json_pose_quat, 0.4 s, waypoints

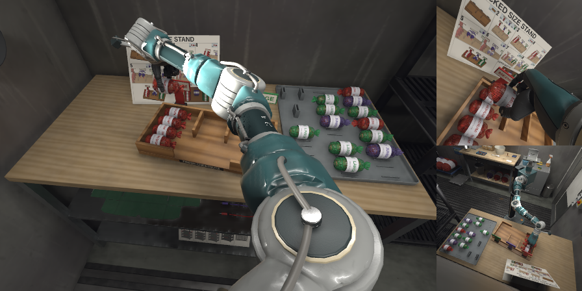R 654 -529 1034, -3 4 -100, 36 -93 -5, 32, tips 15 14 124, 15 78 125, 6 45 63, -10 43 56, -22 41 51. Base. Head -55 48. Camera 100 -71 1472, 38 -55 -75, -82 -57 0
{"arm": {"position": [0.654, -0.529, 1.034], "rotation": [0.022, -0.983, -0.185, 0.011], "gripper": 0.032, "thumb": [0.015, 0.014, 0.124], "index": [0.015, 0.078, 0.125], "middle": [0.006, 0.045, 0.063], "ring": [-0.010, 0.043, 0.056], "little": [-0.022, 0.041, 0.051]}, "base": [0.000, 0.000, 0.000], "head": [-0.960, 0.838]}

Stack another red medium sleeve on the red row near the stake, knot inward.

{"arm": {"position": [0.654, -0.529, 0.980], "gripper": 0.018, "thumb": [0.016, 0.032, 0.121], "index": [0.017, 0.060, 0.122], "little": [-0.021, 0.040, 0.051]}, "head": [-0.958, 0.837]}
